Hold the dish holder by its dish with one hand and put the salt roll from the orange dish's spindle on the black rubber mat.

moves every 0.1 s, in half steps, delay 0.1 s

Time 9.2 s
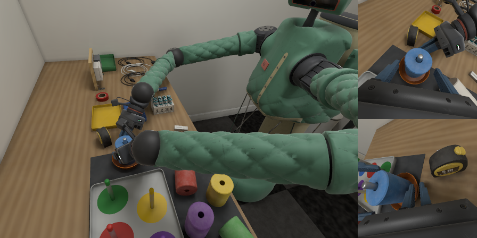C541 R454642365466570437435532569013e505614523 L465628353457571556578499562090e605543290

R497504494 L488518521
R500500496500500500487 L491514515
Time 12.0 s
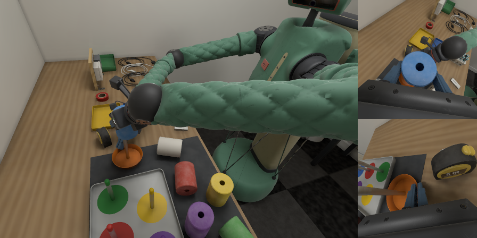C541 R453643363466570437435531569004e506615520 L466597357456572554577500564069e610524296

L600476514500486500500
R504496502 L600488516500486500500e571492487
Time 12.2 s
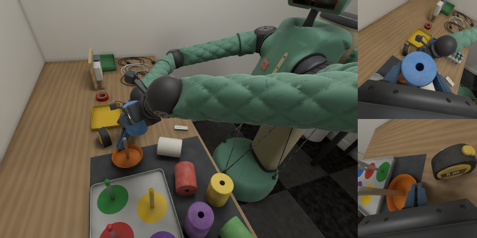C541 R453643363466570437435531569004e505615520 L476594358453571552574500567069e620521294

R502496502 L600500514500486500500e571494489
L602506514502488500500e570488495
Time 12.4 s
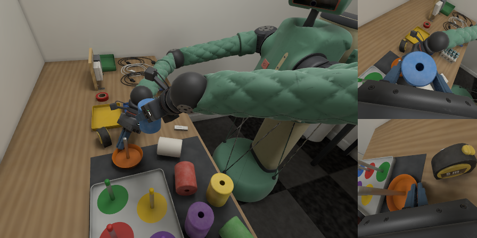C541 R453643364466570437435531569004e506615520 L486593360450571549570500571069e630519293

L598510514500488498500e564482502
L598518514500486498500e561476508
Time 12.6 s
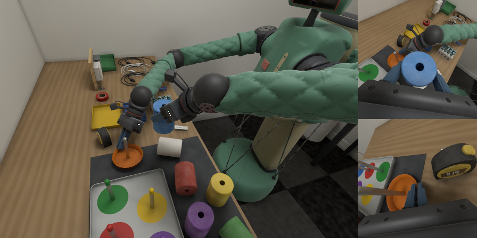C541 R453643364466570437435531569004e506615520 L497594361447571547567500574069e640516292

L596526515500486500500e554468517
L592536513500488500500e543462524
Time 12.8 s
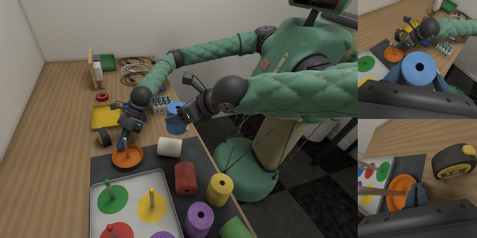C541 R453643364466570437435531569004e506615520 L508596362445571544563500578069e648512294

L580552512500490500500e517468524
L565568510500492498500
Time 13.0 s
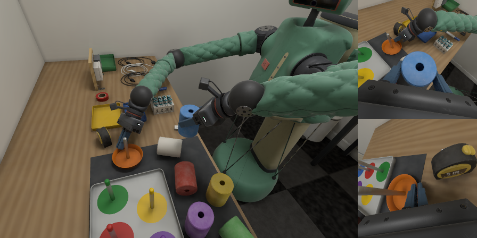C541 R453643364466570437435531569004e506615520 L518601364443571542559500581069e655507297

L539584506
L514588503
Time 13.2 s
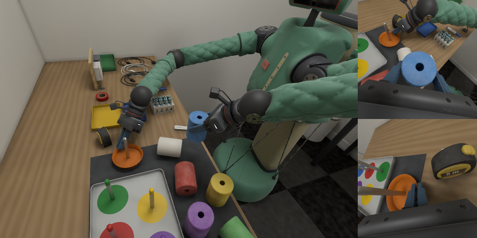C541 R453643364466570437435531569004e506615520 L524607365442571540556500583069e656502301

L506588501500500500500
L504574502
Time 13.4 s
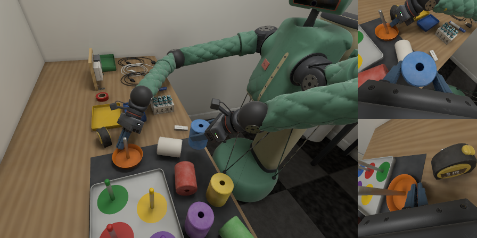C541 R453643363466570437435531569004e506615520 L526619365442571540556499583069e649501301

L504550502
L504534502
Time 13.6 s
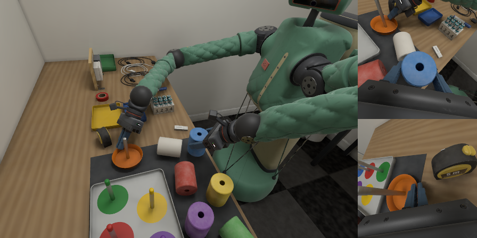C541 R453643363466570437435531569004e506615520 L526626365442571540556499583069e640501302

L504518502
R502496502 L502506502
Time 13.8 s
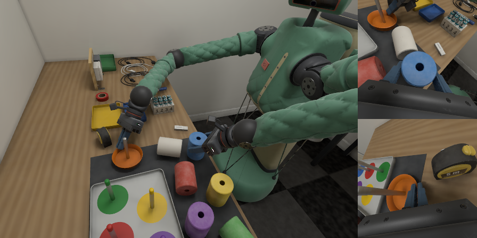C541 R453643363466570437435531569004e506615520 L527632365442571540556499583069e636501302

hold
hold
